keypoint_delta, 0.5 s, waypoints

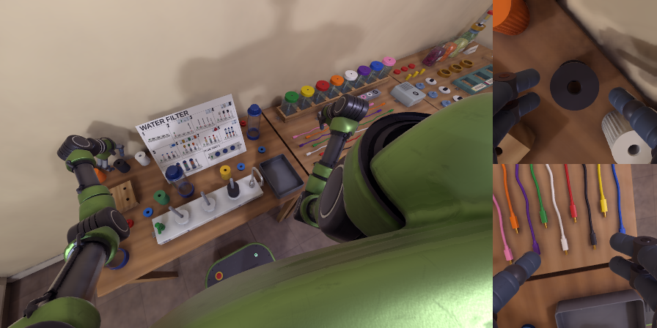R 352 636 522, 24 97 6, 37 -3 -93, 61, tips 0 -39 145, 12 38 146, -12 38 146. L -609 747 451, -22 97 9, 38 0 92, 61, tips 0 39 146, 12 -38 146, -12 -39 146. Base. Camera 830, 0 87 50, 100 0 0

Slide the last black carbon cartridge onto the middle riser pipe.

R500500500498500504501500496t500500500i500500500m500500500 L499527500502500505498500497t500500500i500500500m500500500 B500500500
